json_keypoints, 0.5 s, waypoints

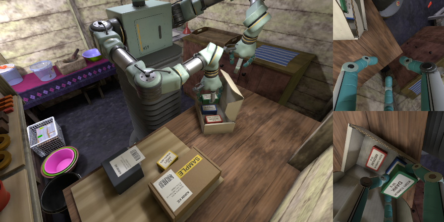R 453 80 929, 7 9 -99, -81 58 0, 56, tips 0 -6 145, 45 23 146, -46 25 146. L 439 286 1035, -22 22 -95, -97 6 24, 57, tips 0 37 147, 31 -18 146, -32 -18 146. Base. Camera 809 -439 1435, -60 42 -68, 62 78 -6
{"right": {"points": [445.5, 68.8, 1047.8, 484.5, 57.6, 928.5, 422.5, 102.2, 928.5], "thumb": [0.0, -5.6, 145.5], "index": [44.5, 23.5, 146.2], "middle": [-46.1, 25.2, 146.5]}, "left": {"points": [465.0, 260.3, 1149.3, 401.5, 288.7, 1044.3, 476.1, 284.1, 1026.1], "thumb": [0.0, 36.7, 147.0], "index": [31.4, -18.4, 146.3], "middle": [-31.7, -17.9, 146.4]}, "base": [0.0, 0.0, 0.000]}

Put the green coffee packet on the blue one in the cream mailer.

{"right": {"points": [450.3, 84.7, 992.8, 483.4, 78.5, 873.6, 433.5, 114.3, 873.7], "thumb": [0.0, -3.1, 144.0], "index": [38.5, 21.0, 145.7], "middle": [-40.1, 21.7, 146.0]}, "left": {"points": [465.0, 259.2, 1149.5, 401.3, 287.8, 1044.5, 476.4, 283.2, 1026.2], "thumb": [0.0, 37.4, 146.3], "index": [31.6, -18.7, 146.3], "middle": [-31.8, -17.8, 147.0]}}
